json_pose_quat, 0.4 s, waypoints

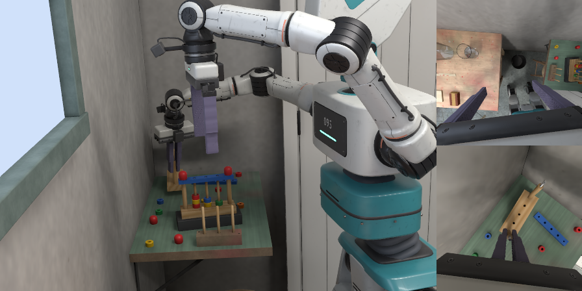R 463 -639 104, 6 -20 -98, -96 -28 0, 13. L 474 121 415, 0 0 -100, 0 -100 0, 128. Base. Camera 674 1291 750, -18 -94 -28, -98 21 -6
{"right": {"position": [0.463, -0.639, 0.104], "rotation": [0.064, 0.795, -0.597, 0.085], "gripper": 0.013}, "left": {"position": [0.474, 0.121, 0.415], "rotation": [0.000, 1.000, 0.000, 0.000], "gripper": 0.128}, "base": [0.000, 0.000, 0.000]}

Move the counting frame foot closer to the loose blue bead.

{"right": {"position": [0.448, -0.576, 0.101], "rotation": [0.066, 0.765, -0.635, 0.081], "gripper": 0.000}, "left": {"position": [0.473, 0.121, 0.415]}}
